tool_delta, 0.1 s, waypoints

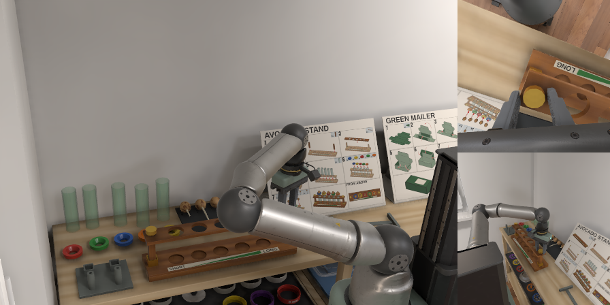R 196 848 1342, 0 100 0, -71 0 -70, 38. Base. Camera 985, 1 45 89, 100 -3 0

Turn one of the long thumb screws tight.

R500500500500500421500 B500500500
